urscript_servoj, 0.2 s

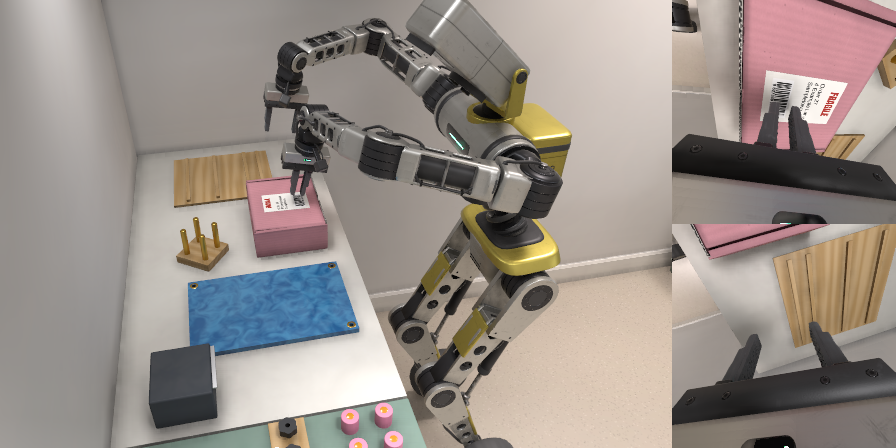R joints 129 68 -121 103 92 -88 -55, 448 -387 176, 18 -15 -97, 98 -4 19, 63. L joints 103 -17 -103 65 97 -73 -13, 444 -176 105, 22 -9 -97, 97 -6 22, 14. Torso joints 389. Base. Camera 656 1085 934, -19 -78 -59, -97 24 0
servoj([2.2455, 1.1880, -2.1145, 1.8044, 1.6016, -1.5287, -0.9671]) # right
rq_move(109) # right
servoj([1.7904, -0.2880, -1.7962, 1.1319, 1.6851, -1.2761, -0.2221]) # left
rq_move(222) # left
set_torso([0.389])
set_base([0.000, 0.000, 0.0000])

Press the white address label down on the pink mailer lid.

servoj([1.8060, -0.2390, -1.8822, 1.1789, 1.5142, -1.0444, -0.1715]) # left
set_base([0.000, 0.000, -0.0002])
